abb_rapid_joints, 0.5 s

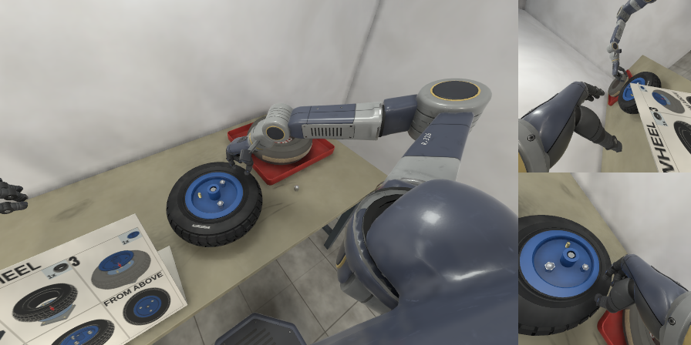R joints 64 98 -103 103 85 -39 17, 510 -225 978, 1 0 -100, 89 45 1, 18, tips 14 24 124, 15 71 126, 6 43 74, -10 41 66, -21 39 59. L joints 58 64 -38 81 113 -100 -65, 473 256 1142, 25 -45 -86, -1 88 -47, 96, tips 15 12 123, 21 -105 125, 4 -106 125, -13 -107 122, -29 -105 102. Torso joints 595. Base. Camera 100 -41 1454, 57 -35 -74, -53 -85 0
T_ROB_R: MoveAbsJ [63.5,98.0,-102.9,102.9,84.5,-39.1,17.0], vmax, fine, tool0;
T_ROB_R: g_MoveTo 17.9;
T_ROB_R: Set_thumb [14.4,23.9,124.1];
T_ROB_R: Set_index [15.0,70.6,125.5];
T_ROB_R: Set_middle [6.1,43.0,74.3];
T_ROB_R: Set_ring [-9.6,40.6,65.7];
T_ROB_R: Set_little [-21.0,39.2,59.2];
T_ROB_L: MoveAbsJ [58.2,64.1,-38.0,81.1,113.1,-99.8,-64.9], vmax, fine, tool0;
T_ROB_L: g_MoveTo 96.0;
T_ROB_L: Set_thumb [14.6,12.2,122.9];
T_ROB_L: Set_index [21.1,-104.6,124.6];
T_ROB_L: Set_middle [4.4,-106.0,125.0];
T_ROB_L: Set_ring [-12.8,-107.0,121.6];
T_ROB_L: Set_little [-28.6,-104.6,102.0];
Set_torso [594.5];
Set_base [0.0,0.0,0.0];

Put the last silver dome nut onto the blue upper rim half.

T_ROB_R: MoveAbsJ [82.8,93.8,-99.4,100.3,99.9,-43.6,-13.3], vmax, fine, tool0;
T_ROB_R: g_MoveTo 18.3;
T_ROB_R: Set_thumb [14.5,23.8,124.1];
T_ROB_R: Set_index [14.7,70.2,125.5];
T_ROB_R: Set_middle [6.0,43.2,74.7];
T_ROB_R: Set_little [-20.8,39.2,59.3];
T_ROB_L: MoveAbsJ [58.1,64.1,-38.1,81.0,113.0,-99.7,-65.0], vmax, fine, tool0;
T_ROB_L: Set_thumb [14.7,11.7,123.2];
T_ROB_L: Set_index [21.1,-105.8,124.5];
T_ROB_L: Set_ring [-12.7,-106.4,121.5];
T_ROB_L: Set_little [-28.6,-105.3,101.8];
